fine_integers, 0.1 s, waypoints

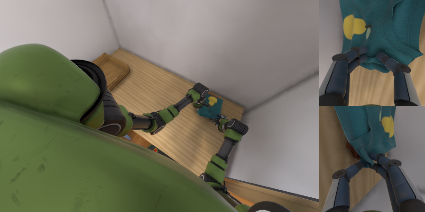R 583 -184 68, 77 22 -60, 61 4 79, 0, tips 0 -17 144, 12 2 146, -12 -3 145. L 607 -26 75, 54 -26 -80, -84 -5 -54, 20, tips 0 19 146, 12 -18 147, -12 -18 147. Base. Camera 86 34 838, 38 25 -89, 55 -84 0
58287,-18399,6833,15972,18548,10190,0,0,-1693,14388,1151,173,14632,-1152,-315,14470,60653,-2619,7520,-19496,20020,-8733,1971,0,1911,14614,1152,-1786,14658,-1151,-1754,14671,0,0,0

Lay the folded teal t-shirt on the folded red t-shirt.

58548,-17570,7303,15976,18898,10472,0,0,-218,13792,1151,-1160,13928,-1152,-1224,13978,60691,-2661,7340,-19379,19992,-8756,2292,0,2214,14615,1152,-1779,14693,-1151,-1787,14682,-2,20,2
